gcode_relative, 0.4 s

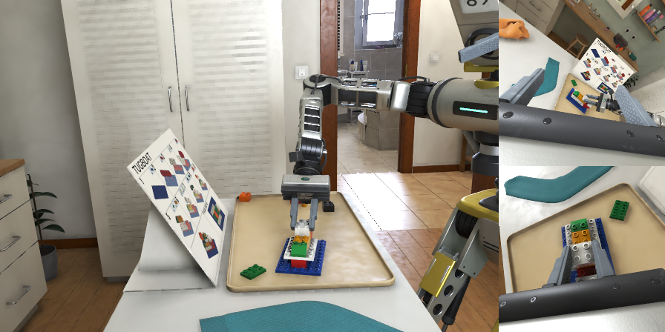R 504 -90 878, 44 61 -66, 81 -58 0, 30. L 360 232 1216, 84 -41 -36, -25 -87 42, 110. Base. Camera 935 713 1263, -35 -90 -26, -93 37 -5

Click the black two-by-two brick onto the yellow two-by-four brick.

T1 G91 G1 X0.0 Y0.0 Z0.0 A-0.1 B0.2 C0.0 S47.4
